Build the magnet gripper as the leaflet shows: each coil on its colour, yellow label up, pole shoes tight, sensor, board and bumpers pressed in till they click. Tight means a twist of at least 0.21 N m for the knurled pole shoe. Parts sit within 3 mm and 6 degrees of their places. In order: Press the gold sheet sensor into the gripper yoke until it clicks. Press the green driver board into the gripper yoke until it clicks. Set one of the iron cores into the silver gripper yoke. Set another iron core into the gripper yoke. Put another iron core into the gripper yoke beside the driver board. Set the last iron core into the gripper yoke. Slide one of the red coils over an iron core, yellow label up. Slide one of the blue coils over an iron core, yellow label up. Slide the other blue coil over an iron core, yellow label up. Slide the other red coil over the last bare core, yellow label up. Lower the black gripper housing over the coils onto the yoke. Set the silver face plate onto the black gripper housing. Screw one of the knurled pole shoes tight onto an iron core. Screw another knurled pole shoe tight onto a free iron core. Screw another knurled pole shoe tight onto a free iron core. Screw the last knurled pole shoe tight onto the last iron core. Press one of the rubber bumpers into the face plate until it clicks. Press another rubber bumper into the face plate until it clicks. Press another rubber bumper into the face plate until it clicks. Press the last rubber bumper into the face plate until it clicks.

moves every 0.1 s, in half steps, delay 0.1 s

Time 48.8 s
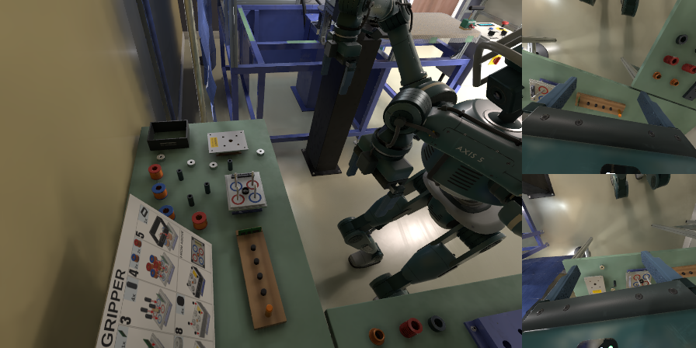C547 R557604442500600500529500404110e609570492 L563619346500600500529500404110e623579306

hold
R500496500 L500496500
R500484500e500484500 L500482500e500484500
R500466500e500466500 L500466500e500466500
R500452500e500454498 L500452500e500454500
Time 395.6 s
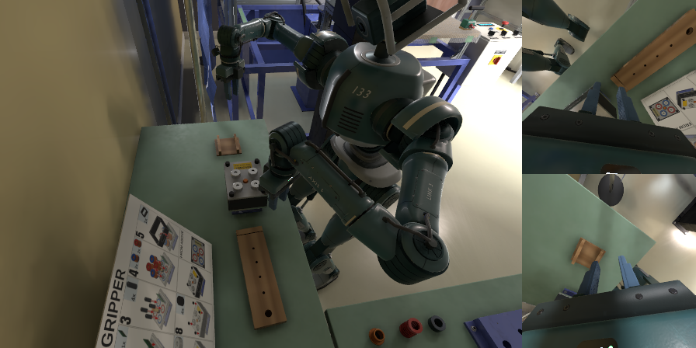C547 R476643482500600501555499584034e515600546 L519645353500600501432500427030e574606299

L570492412
L569492414e618484480
L569494414
L570494412
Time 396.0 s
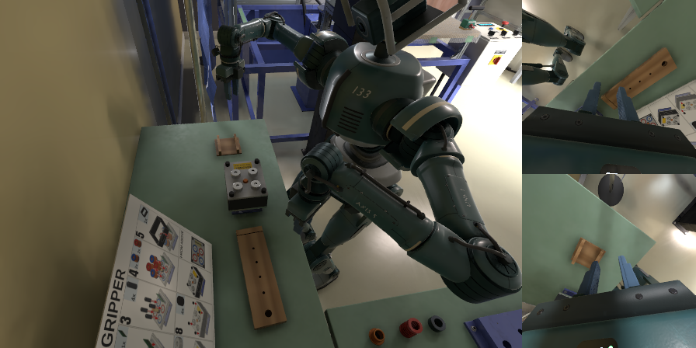C547 R476643482500600501555499584034e515600546 L532644337500600500432500427030e592604295

L567492415
L565492419
L555494433
L540496449
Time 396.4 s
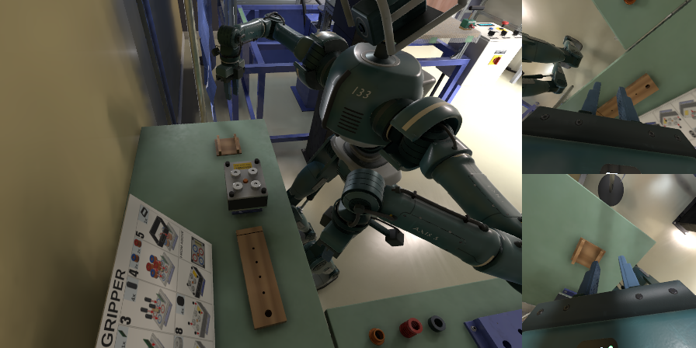C547 R476643482500600501555499584034e515600546 L546643320500600501432500427030e616602297

L521498471
hold
hold
L500500500
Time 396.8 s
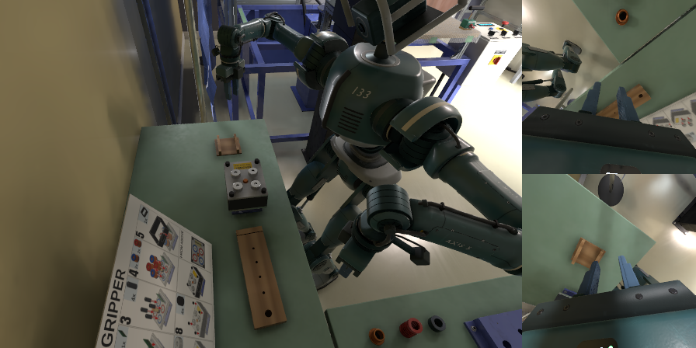C547 R476643482500600501555499583034e515600546 L552642313500600501432500427030e624601299

hold
hold
hold
hold
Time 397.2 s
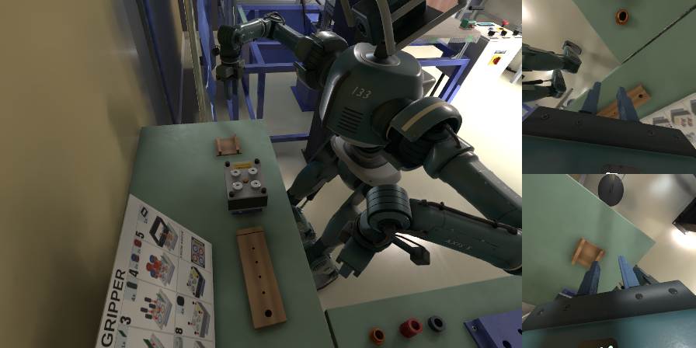C547 R476643482500600501555499584034e515600546 L552642313500600501432500427030e624601299

hold
hold
hold
hold
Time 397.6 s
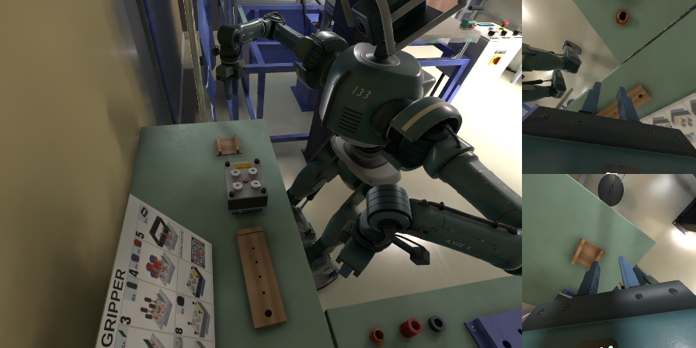C547 R476643482500600501555499584034e515600546 L552642313500600500432500427030e624601299

done
